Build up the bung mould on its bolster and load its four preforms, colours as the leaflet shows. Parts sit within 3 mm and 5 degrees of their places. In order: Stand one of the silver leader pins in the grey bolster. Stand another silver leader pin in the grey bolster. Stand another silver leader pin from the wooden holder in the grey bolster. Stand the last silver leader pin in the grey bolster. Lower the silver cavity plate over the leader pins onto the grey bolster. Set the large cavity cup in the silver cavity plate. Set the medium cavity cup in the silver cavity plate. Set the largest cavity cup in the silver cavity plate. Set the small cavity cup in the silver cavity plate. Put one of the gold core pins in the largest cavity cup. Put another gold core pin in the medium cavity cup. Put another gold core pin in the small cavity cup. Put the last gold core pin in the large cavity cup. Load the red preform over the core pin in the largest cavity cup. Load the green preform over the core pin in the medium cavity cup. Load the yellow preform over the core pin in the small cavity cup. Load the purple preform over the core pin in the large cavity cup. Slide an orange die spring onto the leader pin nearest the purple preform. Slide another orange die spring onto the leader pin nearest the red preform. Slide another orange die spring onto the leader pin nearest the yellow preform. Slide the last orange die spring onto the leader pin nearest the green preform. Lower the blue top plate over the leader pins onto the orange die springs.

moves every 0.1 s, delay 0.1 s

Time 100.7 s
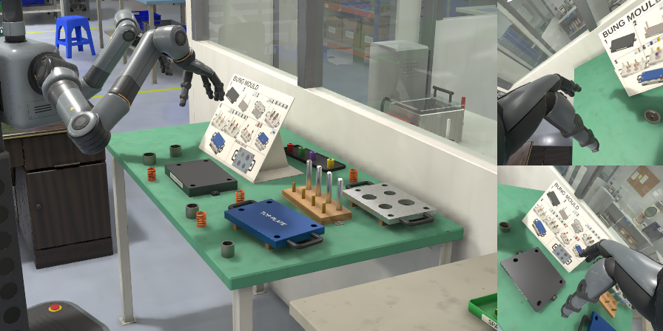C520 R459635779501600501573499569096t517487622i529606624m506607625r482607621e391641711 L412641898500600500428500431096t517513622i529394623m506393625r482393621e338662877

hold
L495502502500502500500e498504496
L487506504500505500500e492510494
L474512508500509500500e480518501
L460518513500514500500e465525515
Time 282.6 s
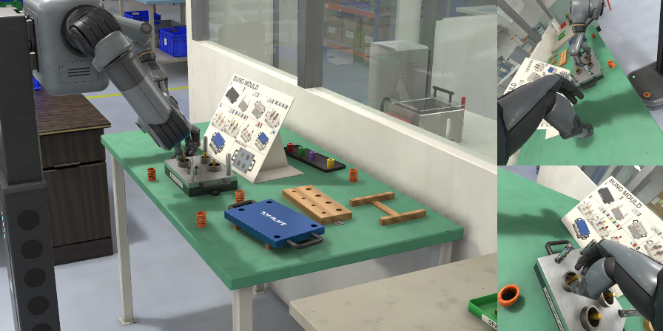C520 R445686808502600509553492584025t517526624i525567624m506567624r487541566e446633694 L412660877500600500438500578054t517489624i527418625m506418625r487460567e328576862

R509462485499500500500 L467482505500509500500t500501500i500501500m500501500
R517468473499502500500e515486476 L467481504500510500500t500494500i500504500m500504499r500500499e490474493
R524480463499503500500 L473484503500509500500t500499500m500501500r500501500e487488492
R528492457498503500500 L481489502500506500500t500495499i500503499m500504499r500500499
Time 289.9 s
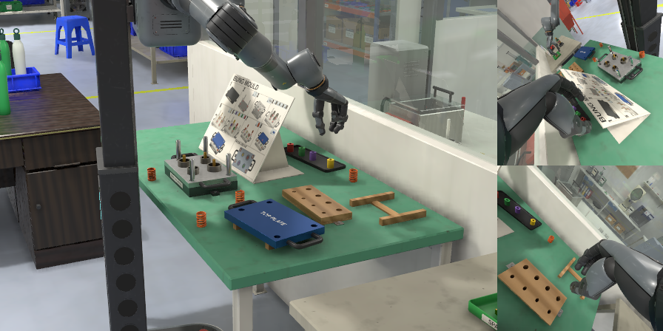C520 R551646737501600501581499558025t517526624i525567624m506567624r487540566e486564652 L488624898500600500474500597044t517483623i526423624m506422625r487460567e412538894

B500500487
B500500486
B500500485
B500500485
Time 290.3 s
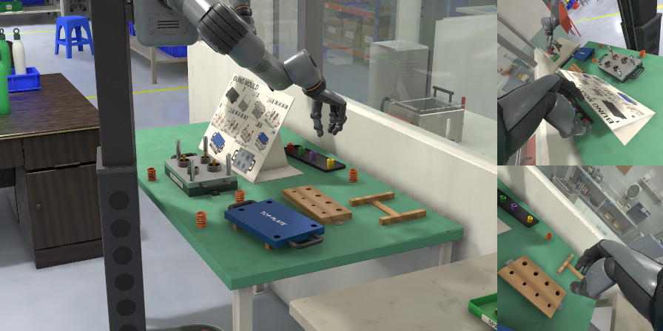C520 R550646733501600501583499556025t517526624i525567624m506567624r487540566e482564650 L492624896501600500478500597044t517483623i526423624m506422625r487460567e416538894

B500500484
B500500483
B500500483
B500500483
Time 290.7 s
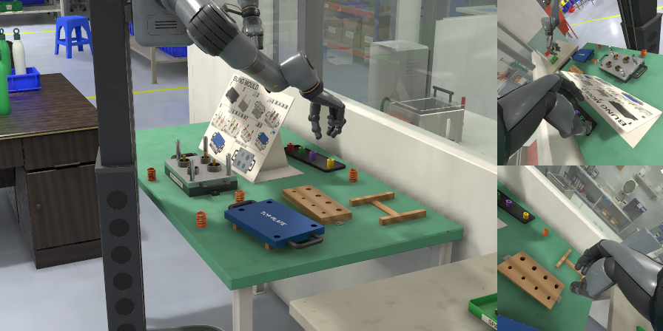C520 R548646727501600501586499552025t517526624i525567624m506567624r487540566e477564647 L498624893501600500482500598044t517483623i526423624m506422625r487460567e422538895

B500500482
B500500482
B500500482
B500500483
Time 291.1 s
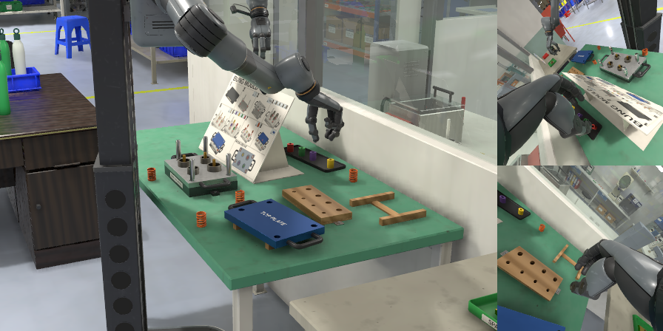C520 R546646721501600501588499547025t517526624i525567624m506567624r487540566e470564645 L505624889500600500488500599044t517483623i526423624m506422625r487460567e429538895

B500500483
B500500483
B500500483
B500500484
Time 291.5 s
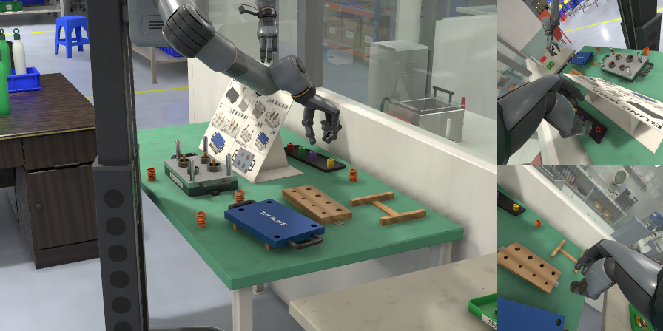C520 R544646715501600501591499542025t517526624i525567624m506567624r487540566e464564643 L511624885500600500493500600044t517483623i526423624m506422625r487460567e435538894

B500500486
B500500487
B500500488
B500500488
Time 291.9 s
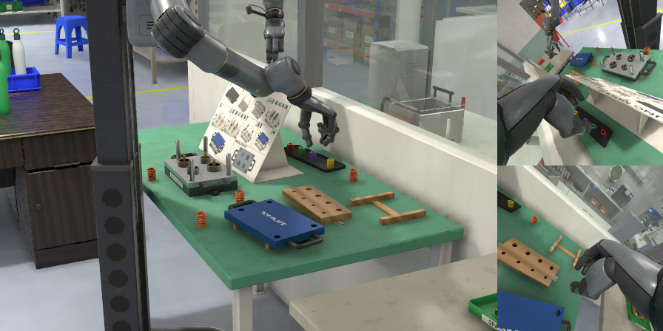C520 R541646709501600501592499538025t517526624i525567624m506567624r487540566e458564641 L516624881500600500497500600044t517483623i526423624m506422625r487460567e441538894

B500500490
B500500491
B500500493
B500500494
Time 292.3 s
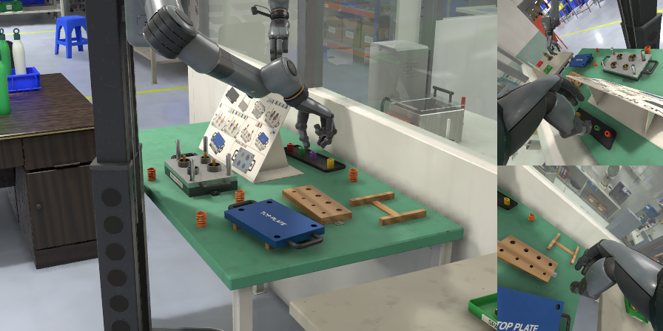C520 R539646706501600501594499535025t517526624i525567624m506567624r487540566e454564640 L520624878500600500500500600044t517483623i526423624m506422625r487460567e445538893

B500500495
hold
hold
hold
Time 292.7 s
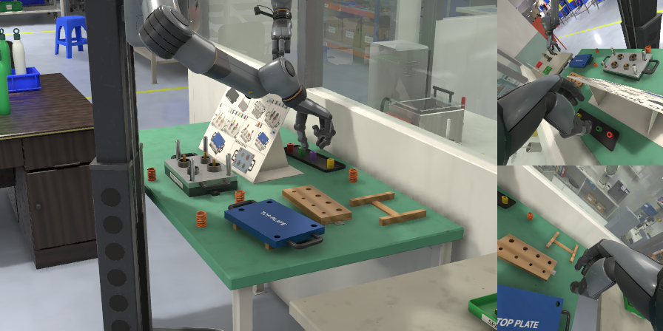C520 R539646704501600501594499534025t517526624i525567624m506567624r487540566e452564640 L521624877500600500502500600044t517483623i526423624m506422625r487460567e447538893

hold
hold
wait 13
L503507500
L507514501
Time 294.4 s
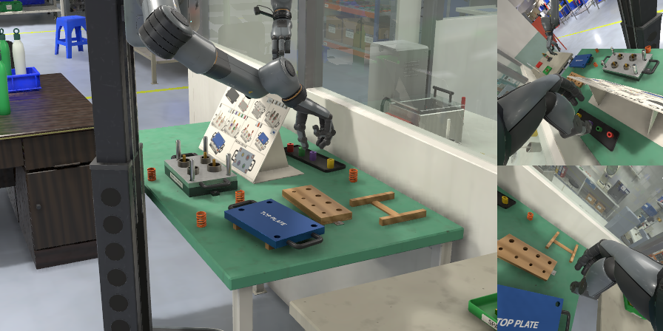C520 R539646704501600501594499534025t517526624i525567624m506567624r487540566e453564640 L521624877501600500502500600044t517483623i526423624m506422625r487460567e447538893

L511522502e509525502
Re500500500 L515530501500501500500e508541502
L515536499
L515539500500501500500
